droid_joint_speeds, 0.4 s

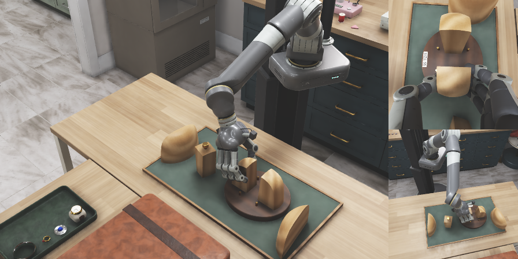R joints 31 44 -34 86 33 77 -45, 528 -451 95, 38 19 -91, 47 -88 1, 47, tips 0 -37 176, 30 33 178, 0 33 178, -30 34 178. Torso joints 764. Base. Camera 1592 -913 1198, -75 21 -62, 29 96 -3

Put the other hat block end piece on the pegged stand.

[0.00, 0.00, 0.00, 0.00, 0.00, 0.00, 0.00, 0.61, 0.000, -0.059, 0.010, 0.000, 0.044, 0.006, 0.000, 0.042, 0.006, 0.000, 0.042, 0.006, 0.000, 0.000, 0.000, 0.000]
